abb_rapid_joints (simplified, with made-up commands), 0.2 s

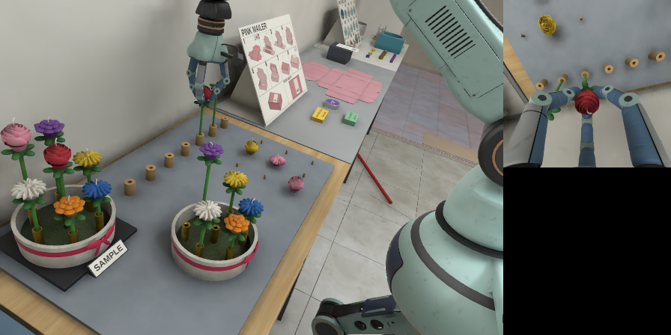R joints 8 41 67 3 65 -55, 589 -80 151, -3 4 -100, 70 71 0, 22, tips 0 -19 146, 16 9 146, -16 9 147. Torso joints 249. Base. Camera 186 638 512, 26 -79 -55, -89 -42 18
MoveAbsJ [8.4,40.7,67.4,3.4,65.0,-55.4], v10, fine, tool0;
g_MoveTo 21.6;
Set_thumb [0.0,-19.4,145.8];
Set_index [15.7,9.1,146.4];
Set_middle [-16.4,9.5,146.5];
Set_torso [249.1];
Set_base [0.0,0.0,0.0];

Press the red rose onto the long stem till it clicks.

g_MoveTo 20.8;
Set_thumb [0.0,-20.3,145.8];
Set_index [16.7,9.1,146.4];
Set_middle [-17.4,10.5,146.5];
Set_base [0.1,0.0,0.0];
